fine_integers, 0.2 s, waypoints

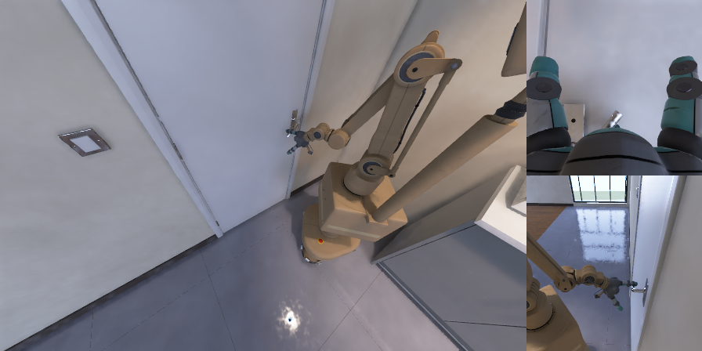R 417 -221 917, 60 -41 -69, 77 53 35, 133, tips 0 -80 120, 70 40 120, -73 42 118. Camera 423 613 1486, 16 -65 -74, -97 -23 -1
41690,-22099,91686,12231,19824,-448,13280,0,-8035,11958,6958,4017,11960,-7275,4200,11770

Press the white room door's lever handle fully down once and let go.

42174,-21989,92686,12393,19853,-346,13280,0,-8032,11960,6951,4013,11964,-6387,3707,12251
